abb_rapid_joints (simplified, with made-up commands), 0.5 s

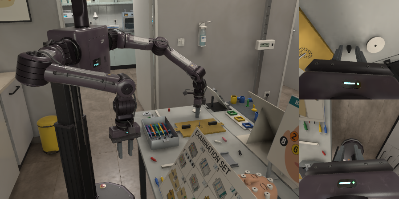R joints 101 65 -117 109 -75 -1 -5, 420 -325 157, -4 -2 -100, -67 -74 4, 30. L joints 80 34 -125 45 -54 20 -66, 576 395 20, -1 0 -100, -5 100 0, 40. Torso joints 860. Base. Camera 806 -1031 709, -34 86 -38, 93 36 -3
T_ROB_R: MoveAbsJ [100.9,65.0,-116.8,108.7,-74.7,-0.7,-5.0], v10, fine, tool0;
T_ROB_R: g_MoveTo 29.9;
T_ROB_L: MoveAbsJ [80.0,33.9,-124.9,45.4,-53.6,20.4,-66.1], v10, fine, tool0;
T_ROB_L: g_MoveTo 39.9;
Set_torso [859.9];
Set_base [0.0,0.0,0.0];

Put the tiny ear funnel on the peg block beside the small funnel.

T_ROB_L: MoveAbsJ [79.1,33.1,-125.0,44.0,-53.1,20.9,-66.2], v20, fine, tool0;
T_ROB_L: g_MoveTo 0.0;
Set_base [0.1,0.2,0.0];
